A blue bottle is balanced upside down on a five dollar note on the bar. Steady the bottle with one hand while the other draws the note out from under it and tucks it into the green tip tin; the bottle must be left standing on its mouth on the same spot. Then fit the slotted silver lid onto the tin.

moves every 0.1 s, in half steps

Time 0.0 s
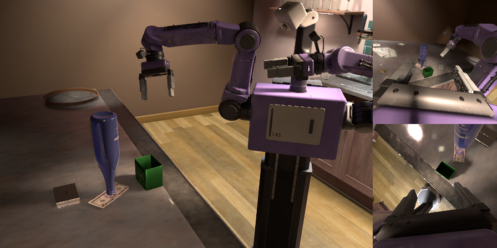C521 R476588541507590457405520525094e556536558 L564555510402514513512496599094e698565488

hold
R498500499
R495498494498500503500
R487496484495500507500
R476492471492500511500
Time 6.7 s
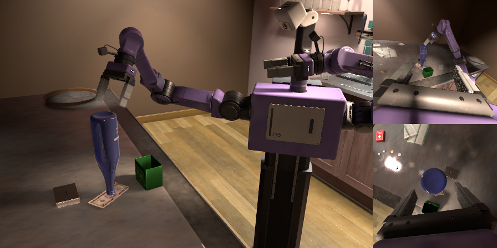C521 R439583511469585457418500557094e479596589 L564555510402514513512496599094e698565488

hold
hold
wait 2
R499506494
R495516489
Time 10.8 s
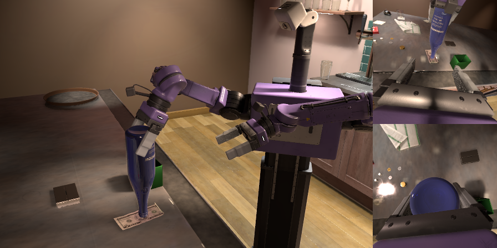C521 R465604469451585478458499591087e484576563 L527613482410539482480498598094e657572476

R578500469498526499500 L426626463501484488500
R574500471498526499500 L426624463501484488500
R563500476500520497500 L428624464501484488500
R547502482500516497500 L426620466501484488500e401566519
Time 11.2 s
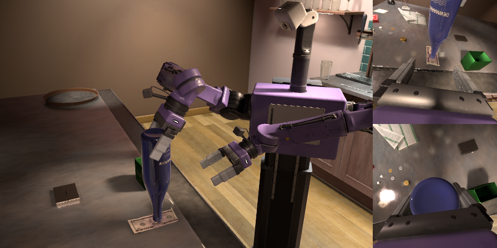C521 R476604465449584485471500596087e489571555 L515632476414545476472499596094e642582476

R530502489 L434610469502486490500e411562523
L442594474501488491500
L458570480502490494500
L473548486501492496500
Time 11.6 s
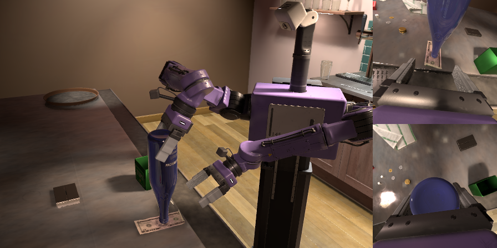C521 R480604463448585487475500597087e491570552 L506647472418549471466500594094e629591479

L486526492
L493514495
hold
hold
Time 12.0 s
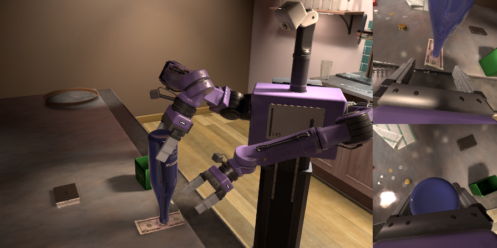C521 R480604463448585487475500597087e491570552 L504651471419550469464500593094e627593480

L500500500
hold
L500500500
L495504497
L486512492
L469524488500498500500
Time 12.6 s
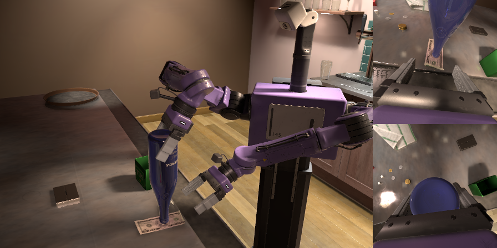C521 R480604463448585487475500597087e491570552 L503651471419550469464500593094e626594481

L455536483500496500500
L449542479
L451546480
L464542485e467554523
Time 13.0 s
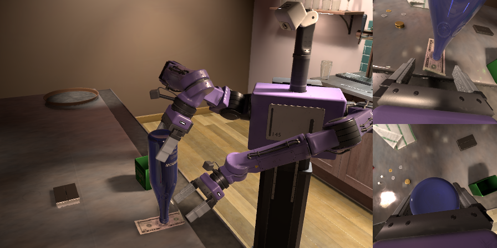C521 R480604463449585487475500597087e491570552 L496657468420550468462500593094e619600485

R500500500500500500500 L478534490e481548513
L489522495e494534505
hold
hold
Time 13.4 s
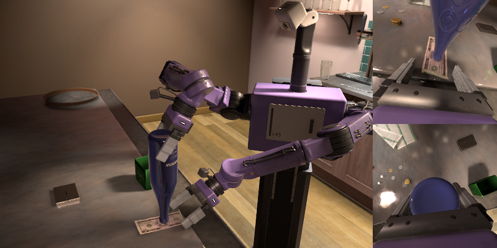C521 R480604463448585487475500597087e491570552 L494661467420550467462500593094e617606487

L498504499500498500500
hold
hold
hold
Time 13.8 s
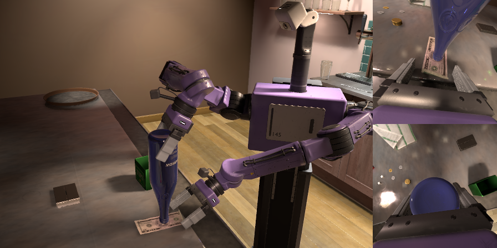C521 R480604463448585487475500597087e491570552 L494661467420550467462500592094e617606487

L498502499500500500460
L498500499500500500460
L498500499500500500460
L500500500500500500460
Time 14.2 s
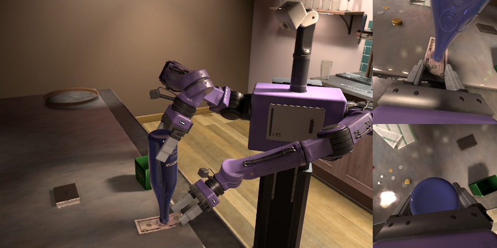C521 R480604463449585487475500597087e491570552 L493661467420550467462500592037e617606487

L500500500500500500490
L500500500500500500490
L500500500500500500490
L501500498500500500468
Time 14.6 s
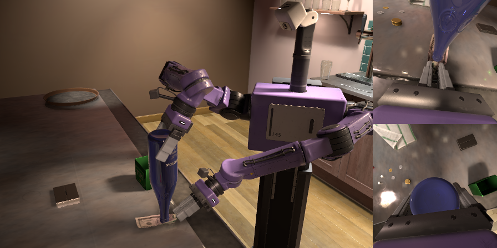C521 R480604463449585487475500597087e491570552 L493661467420550467462500592017e617606487

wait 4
L500500500
hold
hold
L508500503
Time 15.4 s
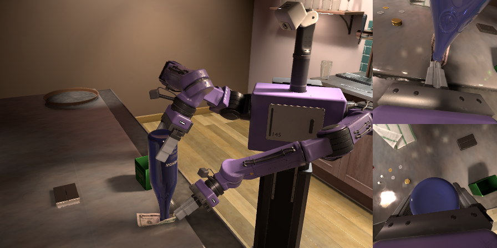C521 R480604463449585487475500597087e491570552 L493661467420550467462500592002e617606487

R500498500 L515498506
L528498512
L542496517
L553496522
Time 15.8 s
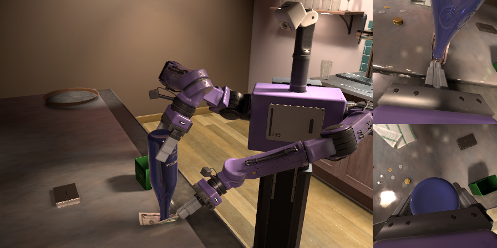C521 R480604463449585487475500597087e491570552 L496661468420550467462500592002e620605484

R500498500 L560496525
L565498529
L565498529
L565498529
